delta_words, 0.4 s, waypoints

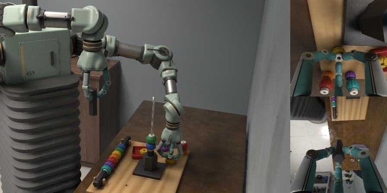R -150 461 1130, 0 100 0, 67 0 -75, 21, tips 0 -19 146, 17 9 146, -16 9 147. L 153 882 1452, 0 100 0, -96 0 -27, 18, tips 0 18 132, 15 -8 132, -15 -8 132. Base. Camera 925, 2 38 93, 100 -5 0

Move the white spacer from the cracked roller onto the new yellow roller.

R left 1 close 16t500510495i490494495m510492494 L left 1 down 5 open 2t500502500i501500500m499499500 B500500500
